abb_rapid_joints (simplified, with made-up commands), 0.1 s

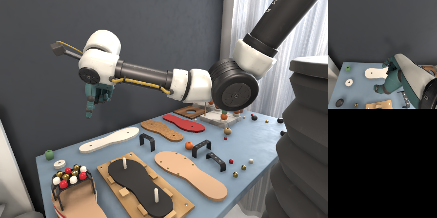R joints 18 20 88 -14 -82 83, 516 -451 167, 30 5 -95, 17 -99 0, 42, tips 15 8 125, 15 85 125, 6 44 74, -10 40 66, -22 39 59. Torso joints 439. Base. Camera 308 86 346, -5 -94 -33, -100 6 -4
MoveAbsJ [17.9,19.6,87.5,-14.3,-82.0,83.0], v10, fine, tool0;
g_MoveTo 41.7;
Set_thumb [15.2,7.7,124.5];
Set_index [14.8,85.2,125.3];
Set_middle [6.0,43.7,73.9];
Set_ring [-9.7,40.4,66.1];
Set_little [-21.7,39.4,59.1];
Set_torso [438.6];
Set_base [0.0,0.0,0.0];

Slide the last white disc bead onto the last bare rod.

MoveAbsJ [17.8,19.7,87.6,-14.2,-81.9,83.1], v400, fine, tool0;
g_MoveTo 41.9;
Set_thumb [15.2,7.4,124.6];
Set_middle [6.3,43.5,73.8];
Set_ring [-9.8,40.2,65.4];
Set_little [-21.5,39.4,58.8];
Set_base [0.0,0.0,5.0];
